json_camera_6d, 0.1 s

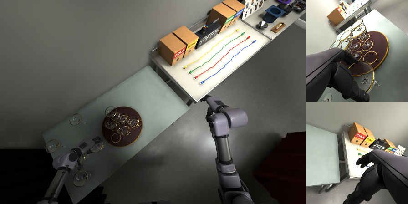R 305 39 707, 0 36 93, -5 -93 36, 96, tips 15 -8 124, 26 102 125, 5 103 125, -11 40 66, -27 38 60. L -406 312 852, 0 36 93, -56 77 -30, 82, tips 15 -2 126, 25 -100 126, 5 -97 126, -11 -40 63, -27 -37 57. Base. Head -3 69. Camera 1011, 0 -36 -93
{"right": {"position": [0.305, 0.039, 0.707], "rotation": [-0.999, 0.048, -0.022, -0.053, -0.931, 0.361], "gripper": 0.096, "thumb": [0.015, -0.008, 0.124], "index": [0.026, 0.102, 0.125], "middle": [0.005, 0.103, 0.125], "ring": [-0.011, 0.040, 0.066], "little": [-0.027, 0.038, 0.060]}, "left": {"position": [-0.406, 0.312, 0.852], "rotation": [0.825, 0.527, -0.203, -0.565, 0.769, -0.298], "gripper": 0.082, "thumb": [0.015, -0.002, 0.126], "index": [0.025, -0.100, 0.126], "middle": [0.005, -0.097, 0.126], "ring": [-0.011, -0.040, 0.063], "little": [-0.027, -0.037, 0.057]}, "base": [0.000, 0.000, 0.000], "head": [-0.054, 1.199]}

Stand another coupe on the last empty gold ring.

{"right": {"position": [0.305, 0.039, 0.707], "rotation": [-0.999, 0.048, -0.023, -0.053, -0.931, 0.361], "gripper": 0.096, "thumb": [0.015, -0.009, 0.124], "index": [0.026, 0.102, 0.126], "middle": [0.005, 0.103, 0.126], "ring": [-0.011, 0.040, 0.066], "little": [-0.027, 0.037, 0.059]}, "left": {"position": [-0.404, 0.305, 0.840], "rotation": [0.805, 0.554, -0.213, -0.593, 0.750, -0.291], "gripper": 0.067, "thumb": [0.015, -0.016, 0.126], "index": [0.025, -0.092, 0.128], "middle": [0.005, -0.087, 0.126], "ring": [-0.011, -0.040, 0.061], "little": [-0.027, -0.037, 0.055]}, "base": [0.000, 0.000, 0.000], "head": [-0.055, 1.199]}
